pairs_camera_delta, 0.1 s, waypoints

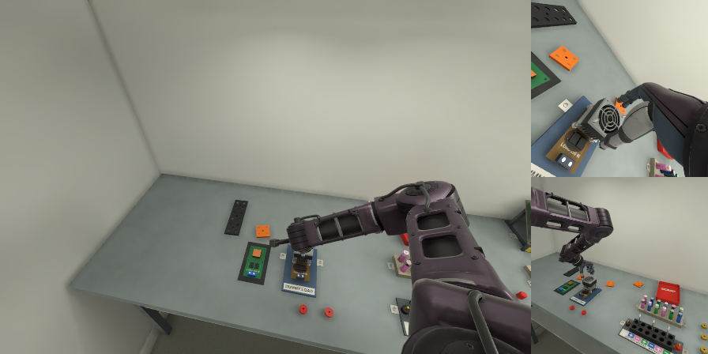R 123 213 725, 18 76 62, 16 -65 74, 67, tips 13 1 106, 19 81 107, 5 79 105, -8 34 54, -18 33 49. Base. Camera 758, 0 -75 -66

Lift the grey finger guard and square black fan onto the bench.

position x=+2 y=+23 z=+31 rotation rx=+0.2 ry=+1.3 rz=+0.3 grip=+6 thumb thumb_x=+0 thumb_y=-4 thumb_z=-2 index index_x=+1 index_y=+3 index_z=-2 middle middle_x=+0 middle_y=+4 middle_z=+0 ring ring_x=+0 ring_y=+0 ring_z=+0 little little_x=+1 little_y=+0 little_z=+0 | base forward=+0 left=+0 turn_left=+0.0
